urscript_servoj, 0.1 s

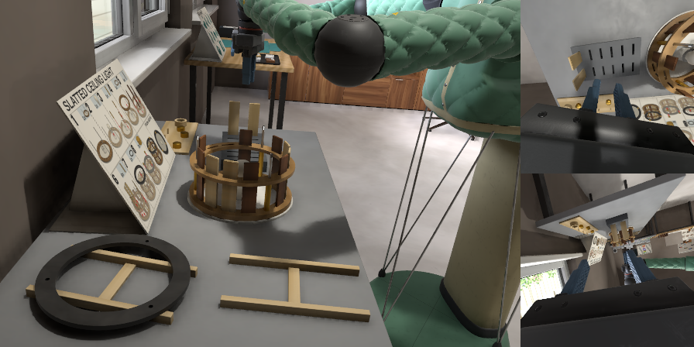R joints 53 81 -63 94 -30 66 90, 702 -524 972, 15 89 -42, -99 17 1, 66. L joints 83 27 -82 106 85 -96 57, 709 -26 987, -1 1 -100, 36 93 0, 25. Torso joints 661. Camera 791 1214 1259, -10 -91 -41, -99 8 8
servoj([0.9285, 1.4168, -1.1049, 1.6396, -0.5152, 1.1588, 1.5792]) # right
rq_move(101) # right
servoj([1.4428, 0.4743, -1.4341, 1.8555, 1.4838, -1.6786, 0.9957]) # left
rq_move(197) # left
set_torso([0.661])

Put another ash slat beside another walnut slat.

servoj([0.9321, 1.4192, -1.1030, 1.6431, -0.5160, 1.1596, 1.5848]) # right
servoj([1.4507, 0.3766, -1.4475, 1.7654, 1.4689, -1.6685, 1.2072]) # left
set_torso([0.657])
